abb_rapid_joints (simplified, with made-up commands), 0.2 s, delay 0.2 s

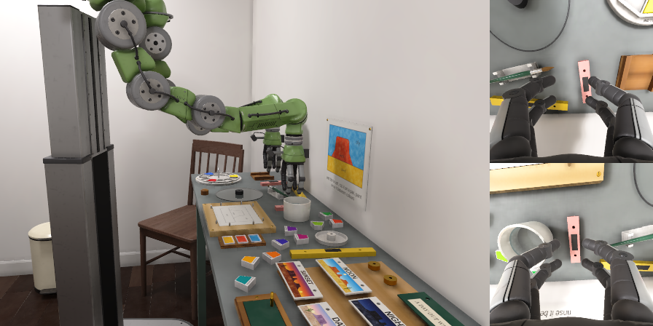R joints -25 22 36 37 140 117 69, 564 25 77, 0 -1 -100, -12 99 -1, 32, tips 18 -24 146, 18 25 147, -18 25 147, -18 -24 147. L joints 16 8 31 70 54 -139 -46, 521 319 86, -1 -1 -100, -11 99 -1, 49, tips 18 33 147, 18 -32 146, -18 -33 147, -18 32 147. Torso joints 768. Base. Camera 381 -1184 413, 2 98 -20, 100 -2 1
T_ROB_R: MoveAbsJ [-24.9,21.8,36.3,36.8,140.3,117.0,68.6], v10, fine, tool0;
T_ROB_R: g_MoveTo 32.4;
T_ROB_R: Set_thumb [18.4,-23.9,146.2];
T_ROB_R: Set_index [18.4,24.5,146.6];
T_ROB_R: Set_middle [-18.4,24.5,146.6];
T_ROB_R: Set_ring [-18.4,-24.5,146.6];
T_ROB_L: MoveAbsJ [15.6,7.7,30.7,69.7,53.9,-139.2,-45.6], v10, fine, tool0;
T_ROB_L: g_MoveTo 49.4;
T_ROB_L: Set_thumb [18.5,33.1,146.8];
T_ROB_L: Set_index [18.4,-32.3,146.3];
T_ROB_L: Set_middle [-18.4,-32.9,146.6];
T_ROB_L: Set_ring [-18.4,32.4,146.6];
Set_torso [768.3];
Set_base [0.0,0.0,0.0];

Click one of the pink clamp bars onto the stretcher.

T_ROB_R: MoveAbsJ [-25.3,23.4,33.6,36.2,142.6,113.7,68.2], v60, fine, tool0;
T_ROB_R: g_MoveTo 32.5;
T_ROB_R: Set_thumb [18.4,-24.1,146.3];
T_ROB_R: Set_index [18.4,24.1,146.1];
T_ROB_R: Set_middle [-18.4,24.1,146.1];
T_ROB_R: Set_ring [-18.4,-24.0,146.1];
T_ROB_L: MoveAbsJ [19.4,14.0,25.1,64.4,47.0,-130.0,-45.4], v150, fine, tool0;
T_ROB_L: g_MoveTo 50.0;
T_ROB_L: Set_thumb [18.5,33.0,146.8];
T_ROB_L: Set_index [18.4,-32.2,146.7];
T_ROB_L: Set_middle [-18.4,-32.9,146.2];
T_ROB_L: Set_ring [-18.4,33.1,146.0];
